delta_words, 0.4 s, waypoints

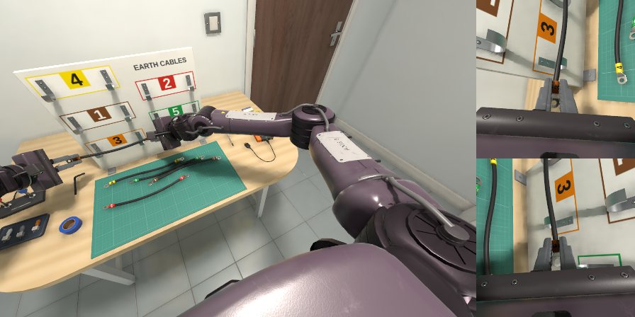R -326 433 504, -81 48 34, -26 -82 51, 11. L -551 433 386, 19 47 86, 27 82 -51, 11. Base. Camera 565, 0 74 67, 100 0 0

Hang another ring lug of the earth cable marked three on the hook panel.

R left 13 down 20 away 26 tipaway 0 close 10 L left 14 down 20 away 26 tipaway 0 close 10 B500500500
